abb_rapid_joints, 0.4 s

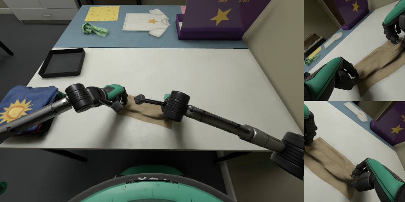R joints 35 35 -64 127 11 -98 80, 370 -58 814, -10 5 -99, 97 -20 -11, 13, tips 16 33 126, 20 45 119, 4 77 126, -13 76 122, -27 78 109. L joints 27 59 -50 127 29 -55 44, 416 127 817, 2 -11 -99, -93 36 -6, 2, tips 16 -40 124, 21 -52 124, 4 -62 125, -13 -63 122, -27 -65 109. Torso joints 259. Base. Head 0 51. Camera 121 0 1298, 54 0 -84, 0 -100 0
T_ROB_R: MoveAbsJ [35.3,35.1,-64.0,126.9,11.4,-98.4,80.3], vmax, fine, tool0;
T_ROB_R: g_MoveTo 13.1;
T_ROB_R: Set_thumb [16.3,32.9,126.0];
T_ROB_R: Set_index [20.5,45.4,118.5];
T_ROB_R: Set_middle [3.9,76.7,126.2];
T_ROB_R: Set_ring [-12.7,75.6,122.0];
T_ROB_R: Set_little [-27.2,77.7,109.4];
T_ROB_L: MoveAbsJ [26.6,58.7,-49.5,127.4,28.8,-54.7,44.4], vmax, fine, tool0;
T_ROB_L: g_MoveTo 2.3;
T_ROB_L: Set_thumb [16.0,-39.8,124.0];
T_ROB_L: Set_index [21.4,-52.0,123.6];
T_ROB_L: Set_middle [4.1,-62.3,125.4];
T_ROB_L: Set_ring [-12.6,-62.9,121.6];
T_ROB_L: Set_little [-27.5,-64.9,109.2];
Set_torso [258.6];
Set_base [0.0,0.0,0.0];
Set_head [0.0,51.1];

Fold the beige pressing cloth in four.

T_ROB_R: MoveAbsJ [36.2,34.8,-62.8,128.6,12.9,-101.0,79.8], vmax, fine, tool0;
T_ROB_R: g_MoveTo 0.0;
T_ROB_R: Set_thumb [17.0,38.9,124.9];
T_ROB_R: Set_index [20.1,41.9,116.8];
T_ROB_R: Set_middle [3.1,77.3,126.2];
T_ROB_R: Set_ring [-12.7,74.8,122.0];
T_ROB_R: Set_little [-27.2,77.9,109.4];
T_ROB_L: MoveAbsJ [27.9,59.6,-48.4,129.2,31.2,-56.6,44.3], vmax, fine, tool0;
T_ROB_L: g_MoveTo 0.0;
T_ROB_L: Set_thumb [16.2,-44.9,122.6];
T_ROB_L: Set_index [20.9,-47.5,121.6];
T_ROB_L: Set_middle [4.1,-62.1,125.9];
T_ROB_L: Set_ring [-12.7,-63.2,121.6];
T_ROB_L: Set_little [-27.4,-65.2,109.2];
Set_base [0.0,0.1,0.0];
